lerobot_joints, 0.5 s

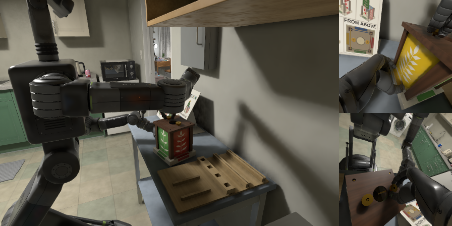R joints 85 10 -83 62 119 -93 -90, 453 14 194, 0 -1 -100, -79 61 -1, 18, tips 15 30 124, 23 64 125, 6 62 125, -10 40 60, -21 40 54. L joints 5 21 -26 108 28 -43 56, 449 50 37, 13 -76 -64, -99 -17 -1, 38, tips 17 -10 124, 16 -83 126, 6 -44 73, -10 -40 65, -21 -39 58. Torso joints 331. Base. Camera 94 -794 540, 38 86 -35, 91 -42 -2
{"right_j1.pos": 85.2, "right_j2.pos": 10.1, "right_j3.pos": -83.5, "right_j4.pos": 61.9, "right_j5.pos": 118.9, "right_j6.pos": -92.6, "right_j7.pos": -89.5, "right_grip.pos": 19, "right_thumb_x.pos": 15.1, "right_thumb_y.pos": 29.6, "right_thumb_z.pos": 123.6, "right_index_x.pos": 23.1, "right_index_y.pos": 64.0, "right_index_z.pos": 124.6, "right_middle_x.pos": 5.8, "right_middle_y.pos": 62.0, "right_middle_z.pos": 124.7, "right_ring_x.pos": -9.6, "right_ring_y.pos": 40.4, "right_ring_z.pos": 59.7, "right_little_x.pos": -21.3, "right_little_y.pos": 40.1, "right_little_z.pos": 54.2, "left_j1.pos": 5.1, "left_j2.pos": 21.2, "left_j3.pos": -25.5, "left_j4.pos": 108.5, "left_j5.pos": 27.9, "left_j6.pos": -42.9, "left_j7.pos": 55.7, "left_grip.pos": 40, "left_thumb_x.pos": 17.2, "left_thumb_y.pos": -9.9, "left_thumb_z.pos": 124.4, "left_index_x.pos": 16.2, "left_index_y.pos": -82.8, "left_index_z.pos": 125.7, "left_middle_x.pos": 6.3, "left_middle_y.pos": -43.6, "left_middle_z.pos": 72.9, "left_ring_x.pos": -9.7, "left_ring_y.pos": -40.0, "left_ring_z.pos": 65.2, "left_little_x.pos": -21.4, "left_little_y.pos": -39.5, "left_little_z.pos": 58.3, "t1.pos": 331.5, "forward.pos": 0.0, "left.pos": 0.0, "turn_left.pos": 0.0}

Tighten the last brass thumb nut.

{"right_j1.pos": 90.6, "right_j2.pos": 28.2, "right_j3.pos": -93.3, "right_j4.pos": 94.3, "right_j5.pos": 102.0, "right_j6.pos": -51.4, "right_j7.pos": -21.5, "right_grip.pos": 3, "right_thumb_x.pos": 16.1, "right_thumb_y.pos": 40.2, "right_thumb_z.pos": 121.1, "right_index_x.pos": 23.1, "right_index_y.pos": 60.5, "right_index_z.pos": 124.1, "right_middle_x.pos": 5.7, "right_middle_y.pos": 56.5, "right_middle_z.pos": 122.8, "right_ring_x.pos": -10.5, "right_ring_y.pos": 41.9, "right_ring_z.pos": 56.2, "right_little_x.pos": -21.3, "right_little_y.pos": 41.5, "right_little_z.pos": 51.2, "left_j1.pos": 5.0, "left_j2.pos": 21.1, "left_j3.pos": -25.6, "left_j4.pos": 108.2, "left_j5.pos": 27.6, "left_j6.pos": -43.1, "left_j7.pos": 55.7, "left_grip.pos": 42, "left_thumb_x.pos": 15.0, "left_thumb_y.pos": -8.9, "left_thumb_z.pos": 124.4, "left_index_x.pos": 15.1, "left_index_y.pos": -83.8, "left_index_z.pos": 125.6, "left_middle_x.pos": 6.3, "left_middle_y.pos": -43.6, "left_middle_z.pos": 72.3, "left_ring_x.pos": -9.8, "left_ring_y.pos": -39.9, "left_ring_z.pos": 65.2, "left_little_x.pos": -21.3, "left_little_y.pos": -39.5, "left_little_z.pos": 58.1, "t1.pos": 330.9, "forward.pos": 0.1, "left.pos": 0.2, "turn_left.pos": 0.0}
